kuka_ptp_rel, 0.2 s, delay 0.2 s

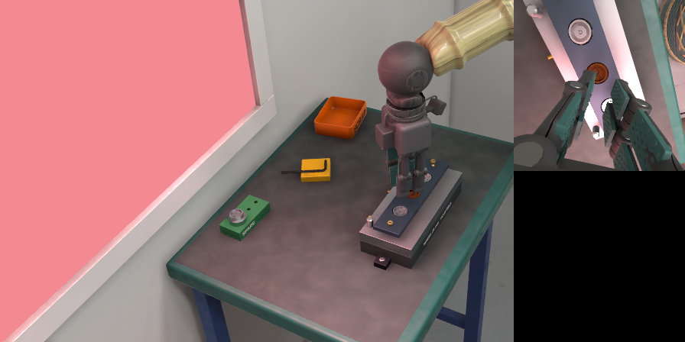R joints 130 21 60 99 126 74 0, 701 19 914, 0 0 -100, -89 46 0, 21. Torso joints 402. Camera 120 808 1746, 61 -48 -62, -69 -71 -13

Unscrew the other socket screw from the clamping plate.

PTP_REL {A1 2.86, A2 -3.25, A3 -3.48, A4 -0.20, A5 4.32, A6 -3.05, A7 21.62}
GRIP(23.9)
